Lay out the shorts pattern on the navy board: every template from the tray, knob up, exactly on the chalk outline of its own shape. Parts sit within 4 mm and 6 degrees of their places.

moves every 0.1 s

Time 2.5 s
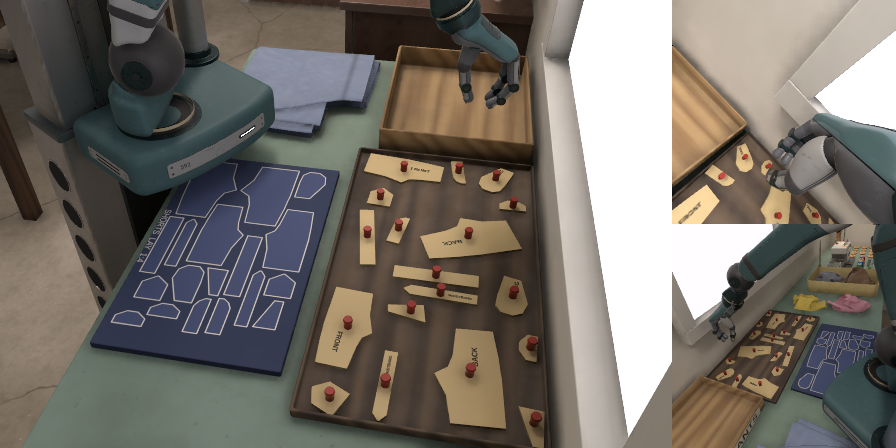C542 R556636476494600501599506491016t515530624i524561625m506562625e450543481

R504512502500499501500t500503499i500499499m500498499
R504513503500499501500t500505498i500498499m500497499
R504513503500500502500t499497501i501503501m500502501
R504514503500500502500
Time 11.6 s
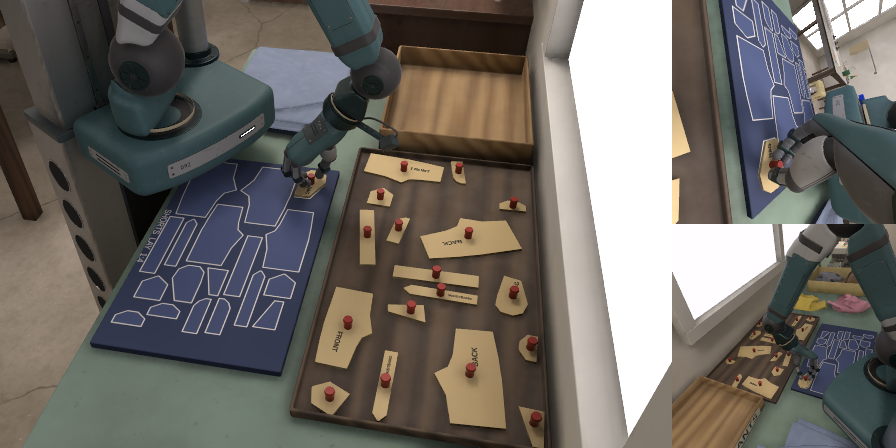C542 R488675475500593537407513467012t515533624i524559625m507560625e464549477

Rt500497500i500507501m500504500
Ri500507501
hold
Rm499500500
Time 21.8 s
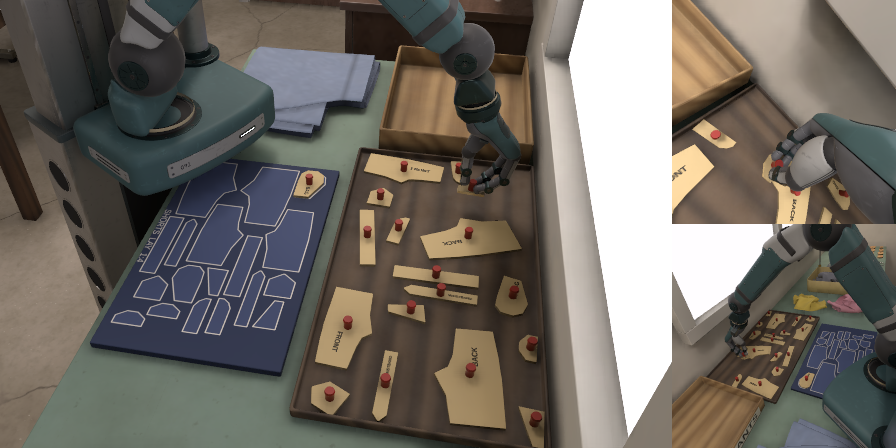C542 R552667460468595501594532488007t515534624i524557626m506557626e472554474

R445499474495492501500
R441500472495493502500
R440500470495494503500
R441500470495494503500
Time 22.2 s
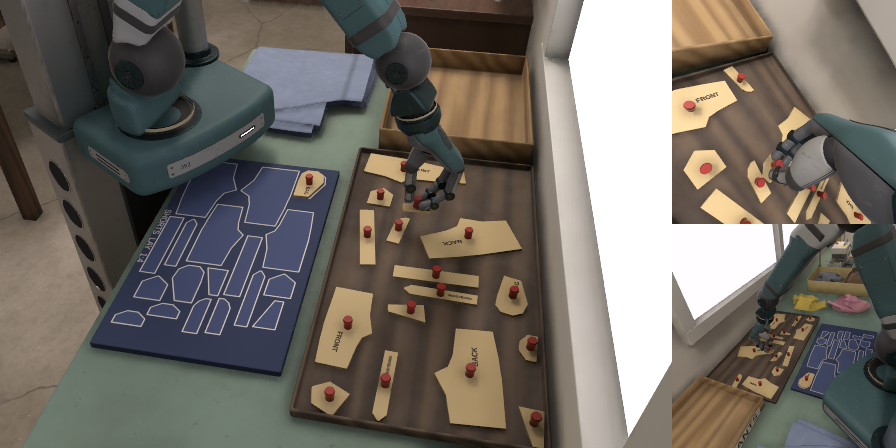C542 R528667449467594491594533495007t515534624i524557626m506557626e458547472

R440500470495495504500
R440500469496496505500
R440500468496498505500
R440500468497499505500
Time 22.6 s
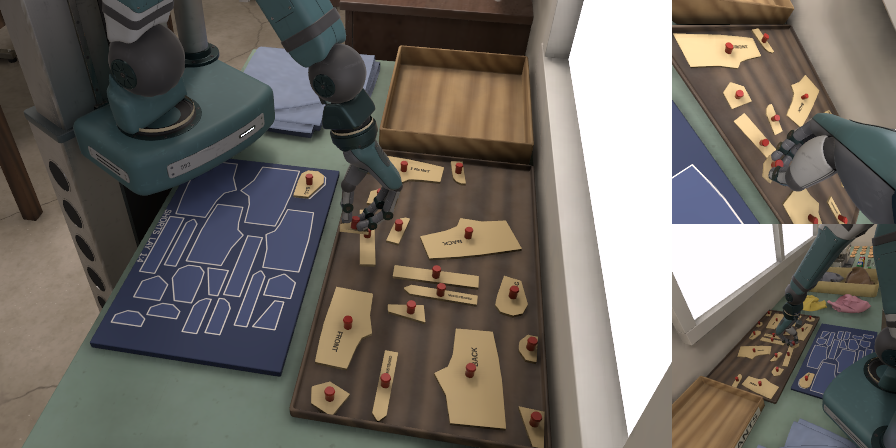C542 R503667437463591483593537498007t515534624i524557626m506557626e445542473

R440499468498500506500
R439499466498501506500
R439500466499503506500
R438500466500504507500
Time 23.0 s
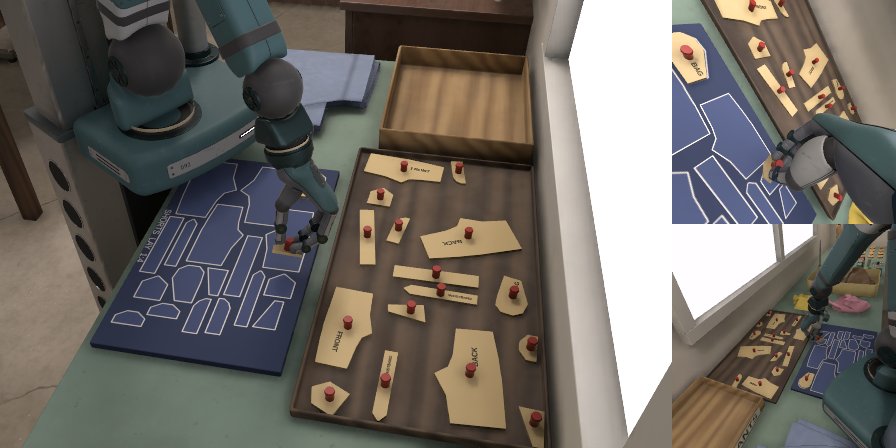C542 R479666425456587481589544495007t515535624i524557626m506557626e435540473

R438499466501504507500
R438499466502505506500
R441499468502505506500
R446500470503504505500
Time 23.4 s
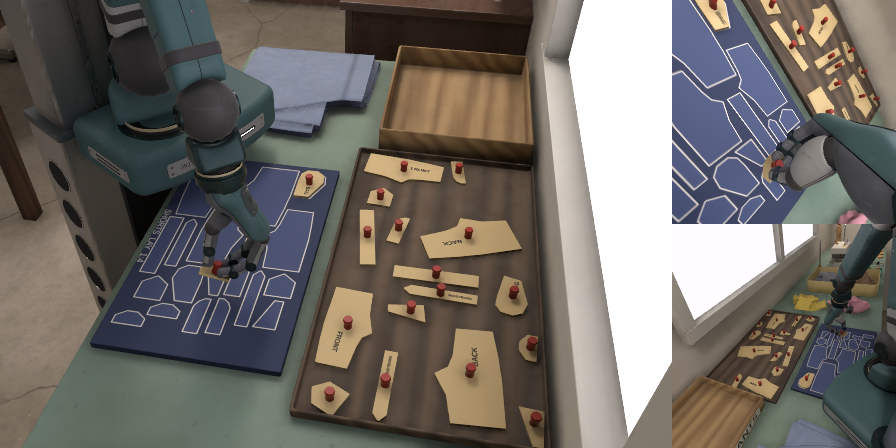C542 R455666412447584486585552490007t515535624i524557626m506557626e431540471

R456501476502503504500
R466501483502503502500
R479501489
R488501493501501501500
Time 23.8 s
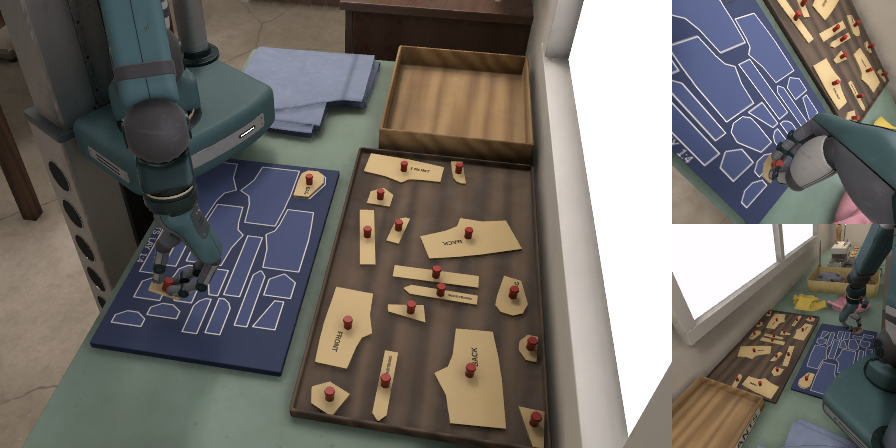C542 R441666405443582491582556489007t515535624i524557626m506557626e430541467

hold
hold
R499500499
hold
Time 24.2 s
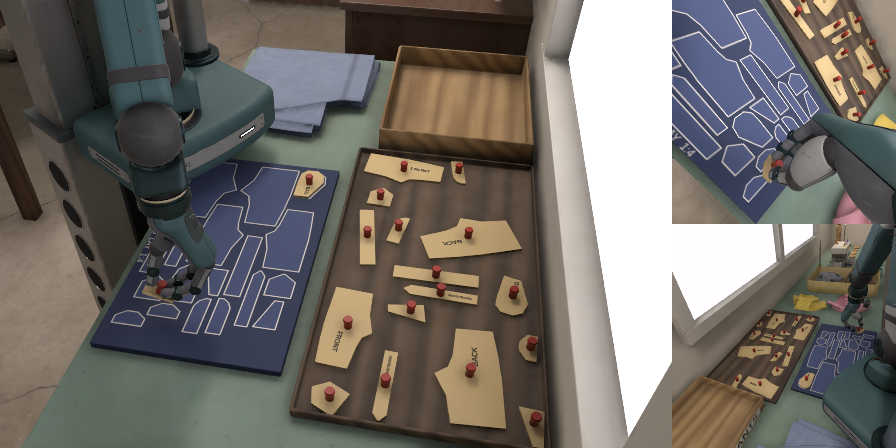C542 R439667404443582491582556489007t515535624i524557626m506557626e430541466

hold
hold
R500507500500504499500
R501515500500507499500
R501516499500506499500
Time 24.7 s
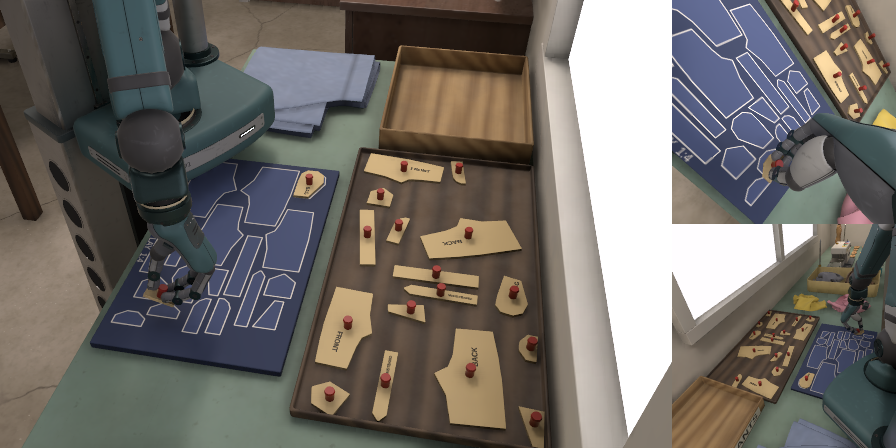C542 R439670404443582494582556484007t515535624i524557626m506557626e431542463

R501513500
R500508501
R500505500
hold
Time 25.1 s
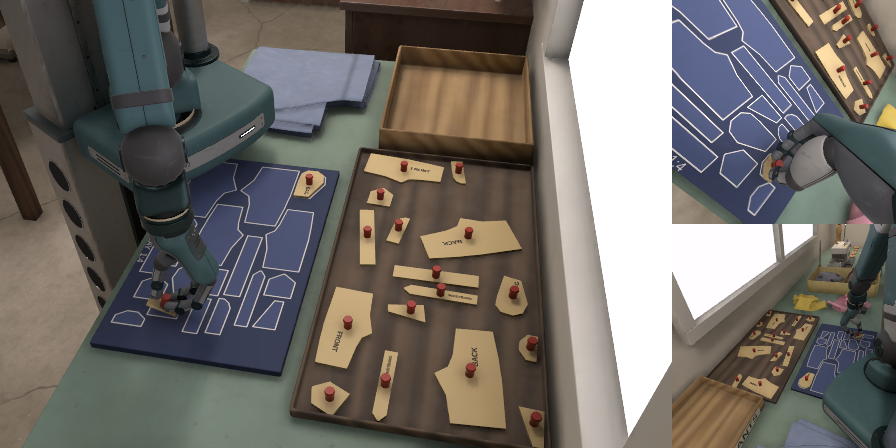C542 R440674404443582495582555482007t515535624i524557626m506557626e432543459

R500501500t501502500
R499502500t500501500i500499500
R498502499500501500500t500499500i500501500m500501500
R497501499t500497500i500504500m500504500
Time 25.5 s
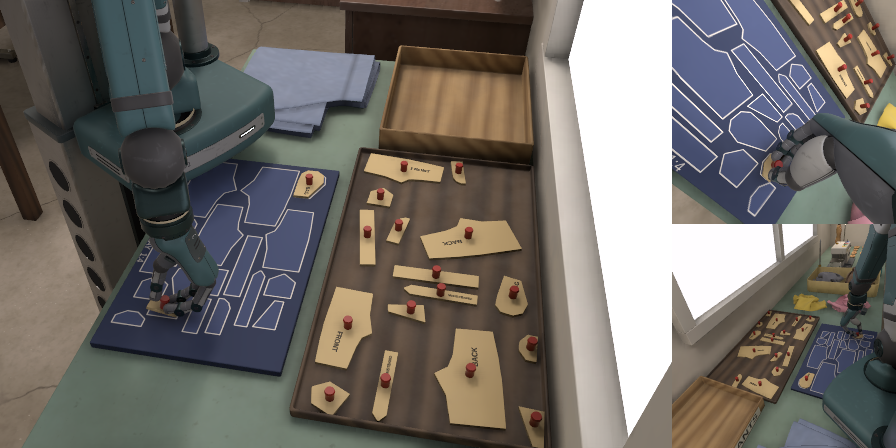C542 R439674404443582496581555482008t515533625i524556626m506557626e432543458

R497499499500501500500t500495500i500506500m500506500
Ri500508500m500506500
Rt500498500i500505500
Ri500502500
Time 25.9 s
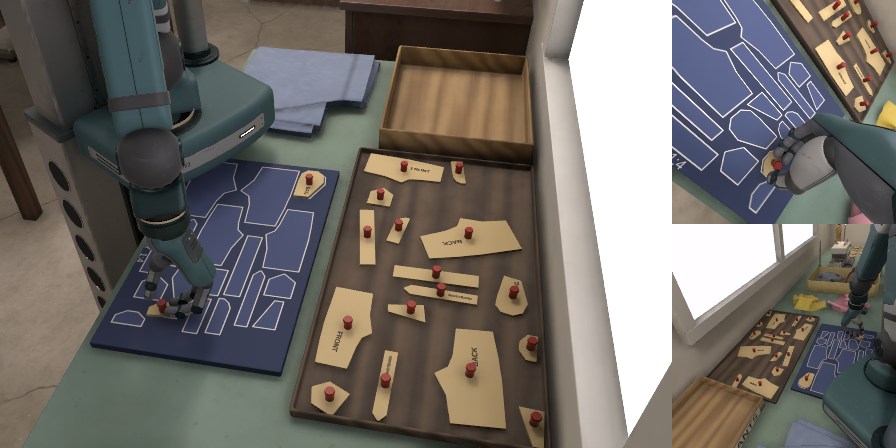C542 R439674404443582496581555481020t514529625i524564625m506564626e431543458

hold
hold
R500496500
R500492500m500499500
R500486500
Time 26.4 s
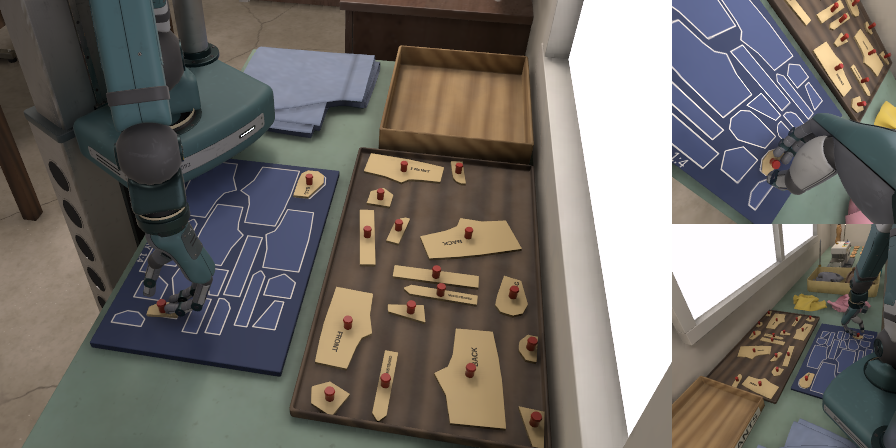C542 R439672404443582496581555481020t515529625i524564626m506564626e431543460

R501483499t501502500i500498500m500498500
R508488494500502499500
R518495488499504499500
R529500480499506498500
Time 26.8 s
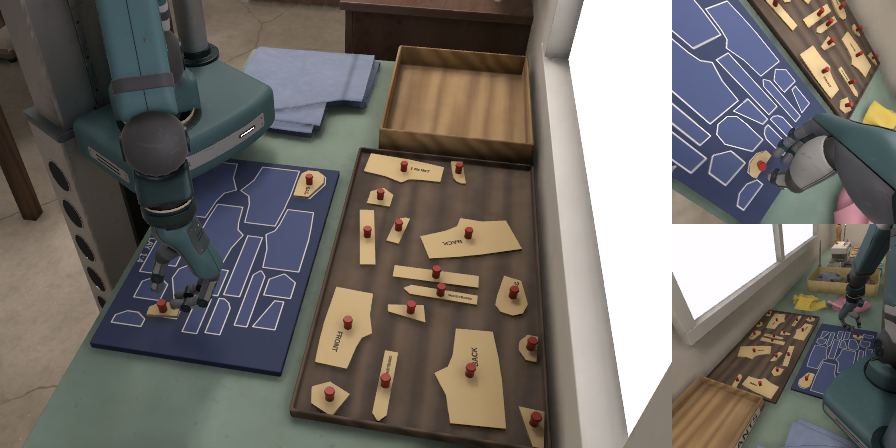C542 R444668400444583498581554478016t515531625i524562626m506562626e431542462

R539501475499508497500
R545501471498509496500
R547501470498511495500
R548500469498512495500
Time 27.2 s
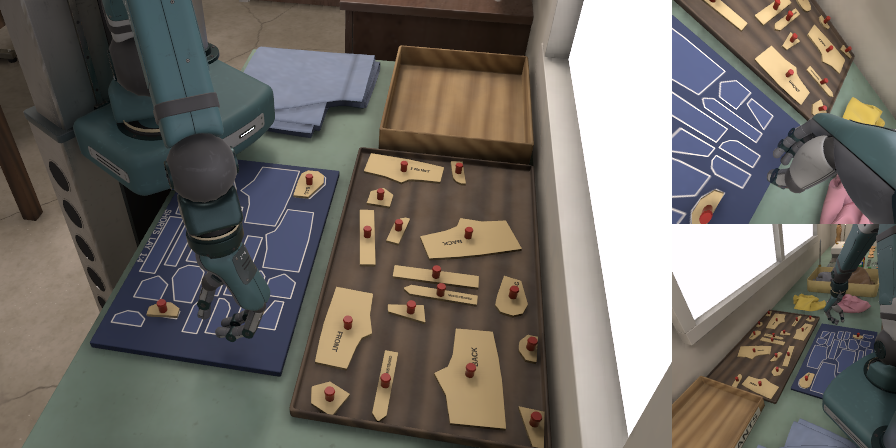C542 R462668388449586504580549465016t515531625i524562626m506562626e438546453

R549500469498513495500
R549500469498514494500
R548501470498514494500
R545500472499513494500
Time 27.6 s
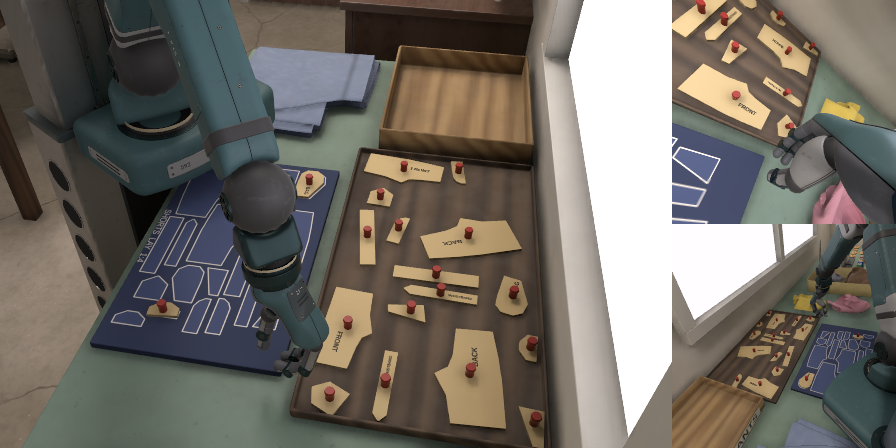C542 R482668376458590512575542449016t515531625i524562626m506562626e447553443

R541500474499512495500
R532501479499510495500
R524502485499508496500
R514501491499505498500
